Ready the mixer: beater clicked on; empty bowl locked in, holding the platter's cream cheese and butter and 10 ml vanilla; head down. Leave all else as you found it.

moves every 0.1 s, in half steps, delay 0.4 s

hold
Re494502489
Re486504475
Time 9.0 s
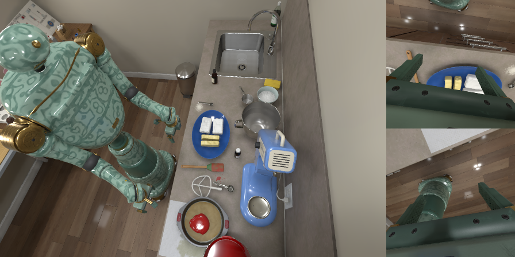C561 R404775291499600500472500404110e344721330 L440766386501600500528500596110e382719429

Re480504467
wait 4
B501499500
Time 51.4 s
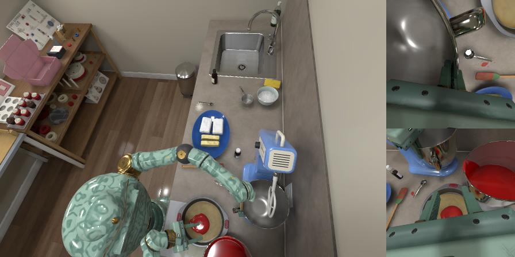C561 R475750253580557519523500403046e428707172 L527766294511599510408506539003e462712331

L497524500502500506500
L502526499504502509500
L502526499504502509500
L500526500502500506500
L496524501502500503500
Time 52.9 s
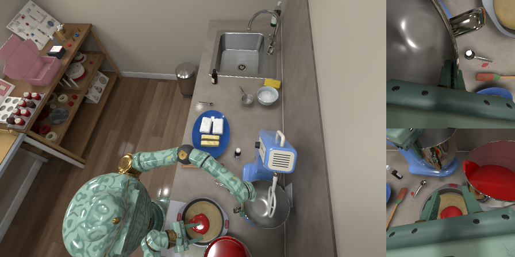C561 R475750253580557519523500403046e427707172 L528767294510599510408505538003e463712331

hold
hold
hold
L500496500499500498504
L494462495
L490426493500500500503
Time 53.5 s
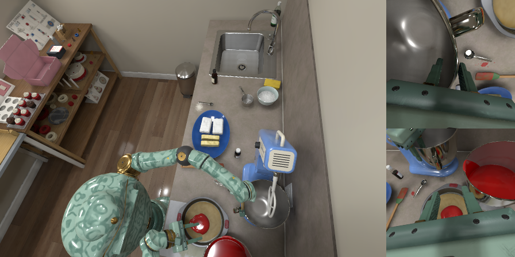C561 R474749253580557519523500403046e427707172 L528767294510599510408505538033e463713330

L487406490
L488412491
L494444495
hold
hold
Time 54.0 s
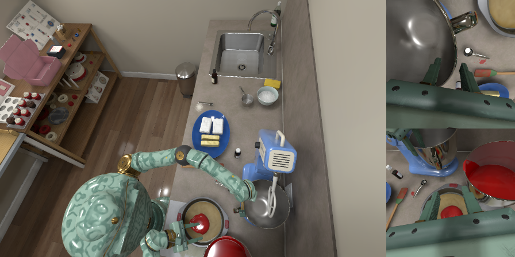C561 R475749253580557519523500403046e428707172 L527754293510599510408506538040e461708327

L498500501
hold
L492498503
L465496524
L434494548
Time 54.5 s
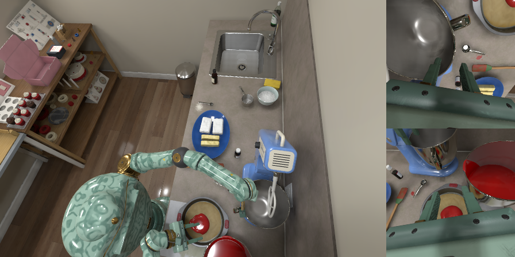C561 R475750253580557519523500403046e428707172 L526747292510599510408506538040e460705325

L421498568500498500500
L427506576501498502505
L444516588502496503500
L457526598504496505503
L464532608504496505500
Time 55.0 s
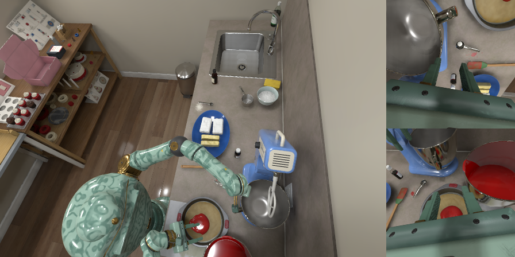C561 R475749253580557519523500403046e428707172 L515747301511599510408506538040e456700343

L468532610505496504503
L471532607505496504500
L470532606505496504504
L470532606505496504500
L471532607506496505503
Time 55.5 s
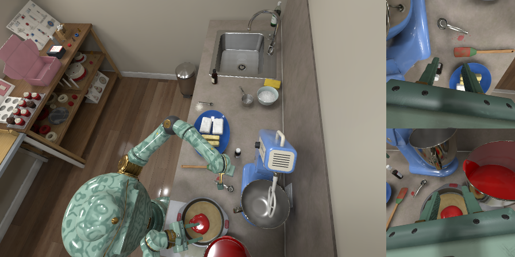C561 R475749253580557519523500403046e428707172 L504754326509599513407504535051e446702368

L472532605505496504500
L472532605505496504504
L470532606505494504500
L470532606505496504503
L472532605505496504500
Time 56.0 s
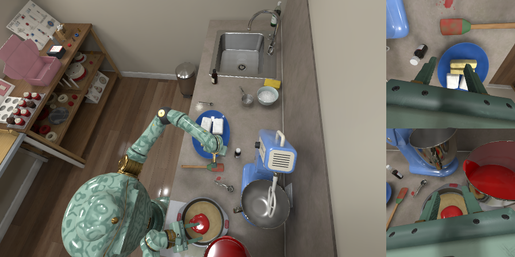C561 R475749253580557519523500403046e428707172 L497762354505598517405499532058e434712386

L472532605505496504504
L472532605507496502500
L472532605507496502503
L472530605505496504500
L474530601505496504500
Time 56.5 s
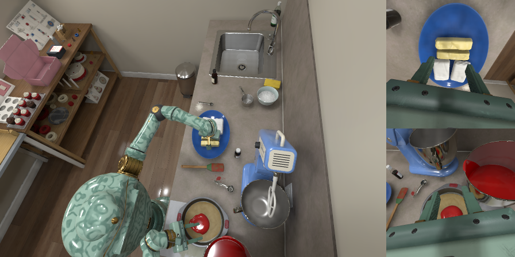C561 R475749253580557519523500403046e428707172 L489771382502598521404496529069e422724397

L481520567
L492506526
hold
hold
hold
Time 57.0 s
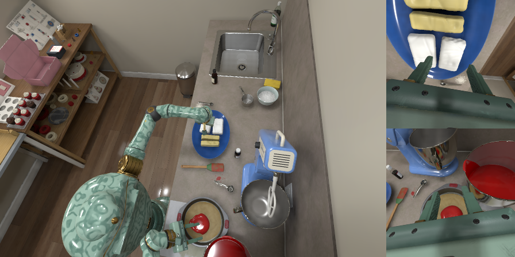C561 R475749253580557519523500403046e428707172 L483779407499597525404492525072e412734402

hold
L500500500
hold
L498500501
hold
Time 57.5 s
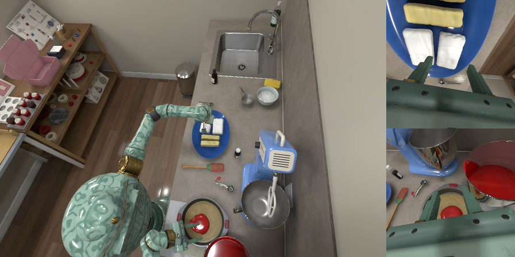C561 R475749253580557519523500403046e428707172 L483779407499597525404492525072e412734402

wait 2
L502526509502498499500
L503554518502496499497
L502562519499496498500
L501552514499498498500
L499544508
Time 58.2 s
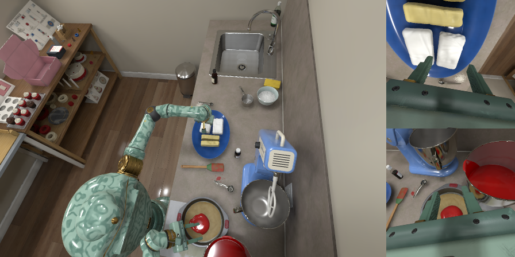C561 R475749253580557519523500403046e428707172 L483781408499597526403492525072e412734402

L500540503
L500540503
L500536503
L498522501
hold
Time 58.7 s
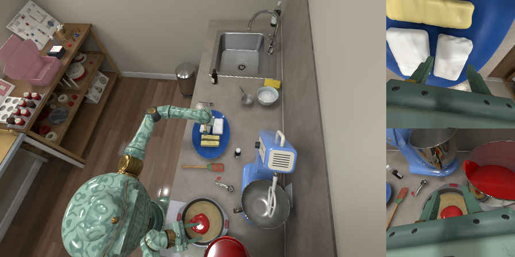C561 R475749253580557519523500403046e428707172 L483795411499597525403493523069e412736402

hold
hold
L500500500500500500497
L500500500500500500496
hold
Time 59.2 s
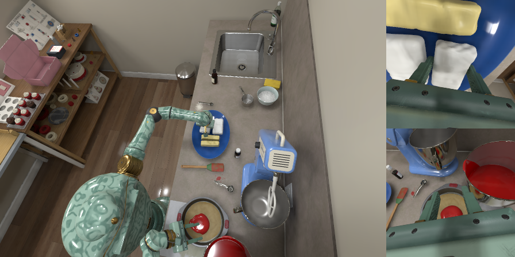C561 R475749253580557519523500403046e428707172 L483800412499597526403493523069e413736402

L500500500499500498497
hold
L500500500500500500497
hold
L500500500500500500497
hold
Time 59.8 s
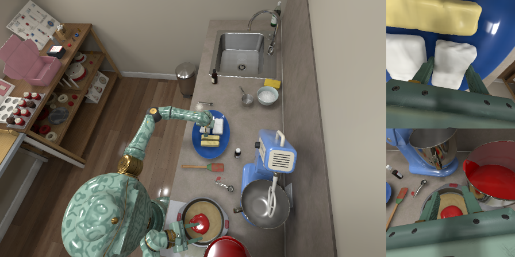C561 R475749253580557519523500403046e428707172 L483800412499597525403493523062e413736402

L500500500499500498497
hold
L498502501500500500497
hold
L500500500500500500497
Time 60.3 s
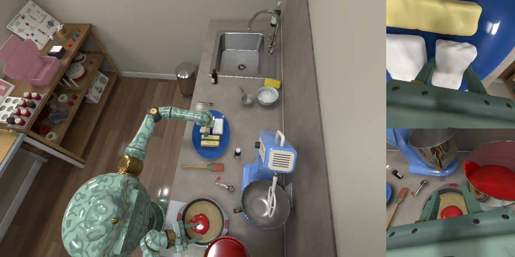C561 R475749253580557519523500403046e428707172 L483800412498597526403492523055e413736402

L500500500
L500500500499500498497
hold
L500502500502500499497
hold
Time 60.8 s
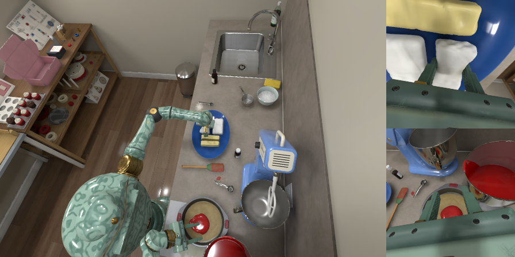C561 R475749253580557519523500403046e428707172 L483800411498597525403492523050e413736402

L500502500500500500497
hold
hold
L498502501500500500497
hold
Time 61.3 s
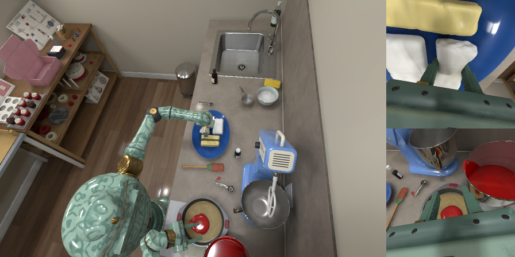C561 R474749253580557519523500403046e428707172 L483800411499597526403493523044e413736402

hold
L500494500499500498497
L500486500
L500480500500500500497
L499474498
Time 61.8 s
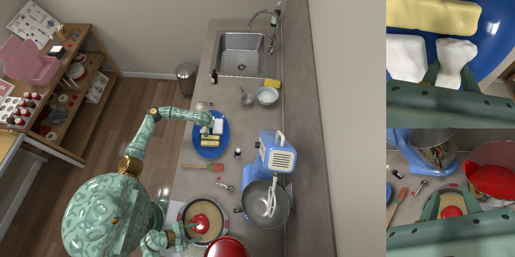C561 R474749253580557519523500403046e428707172 L483800412499597526403492523041e413736402

L501466494500500500497
L500458490
L499452486500500500497
L500452480
L501456474500500500497
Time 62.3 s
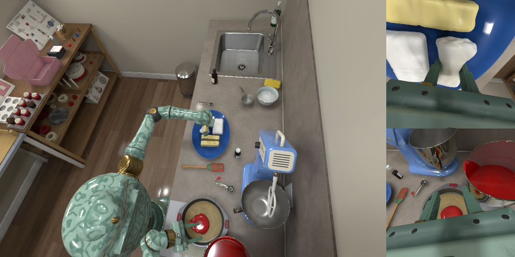C561 R475749253580557519523500403046e428707172 L483796412499597525403493523035e412736402

L502458466
L502460456
L502460450500500500497
L501462449
L501464452
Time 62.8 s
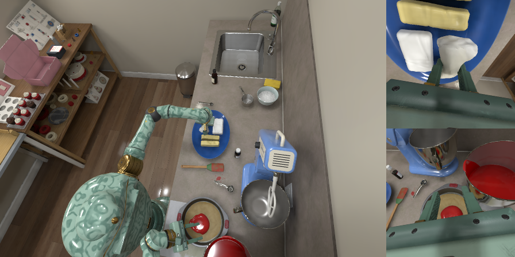C561 R475749253580557518523500403046e428707172 L483785407499597525403493523031e413734402

L501476469500500500497
hold
L499498498
hold
hold
